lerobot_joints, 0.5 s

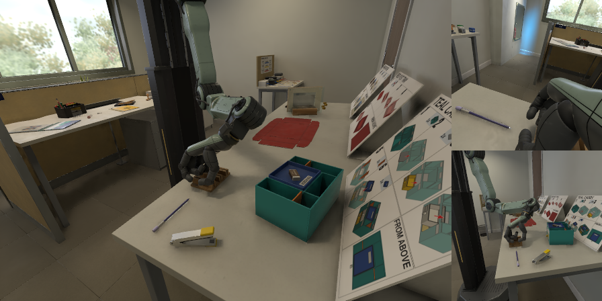R joints 24 11 86 -44 -112 140, 398 -328 816, 7 -42 -91, -98 -22 3, 10, tips 22 35 129, 23 77 130, 8 52 90, -13 49 79. Torso joints 686. Base. Camera 832 -624 1154, -64 64 -41, 73 68 -7
{"j1.pos": 24.2, "j2.pos": 11.2, "j3.pos": 85.6, "j4.pos": -44.0, "j5.pos": -112.2, "j6.pos": 139.7, "grip.pos": 9, "thumb_x.pos": 22.0, "thumb_y.pos": 35.5, "thumb_z.pos": 128.9, "index_x.pos": 23.4, "index_y.pos": 77.1, "index_z.pos": 130.2, "middle_x.pos": 7.7, "middle_y.pos": 52.0, "middle_z.pos": 89.6, "ring_x.pos": -13.4, "ring_y.pos": 48.6, "ring_z.pos": 79.4, "t1.pos": 686.5, "forward.pos": 0.0, "left.pos": 0.0, "turn_left.pos": 0.0}

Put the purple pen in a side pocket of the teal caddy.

{"j1.pos": 26.6, "j2.pos": 13.3, "j3.pos": 81.9, "j4.pos": -44.0, "j5.pos": -109.3, "j6.pos": 138.9, "grip.pos": 8, "thumb_x.pos": 22.1, "thumb_y.pos": 35.3, "thumb_z.pos": 129.1, "index_x.pos": 23.3, "index_y.pos": 76.9, "index_z.pos": 130.1, "middle_x.pos": 7.9, "middle_y.pos": 51.8, "middle_z.pos": 89.2, "ring_x.pos": -13.3, "ring_y.pos": 48.9, "ring_z.pos": 78.7, "t1.pos": 686.5, "forward.pos": 0.0, "left.pos": 0.0, "turn_left.pos": 0.0}
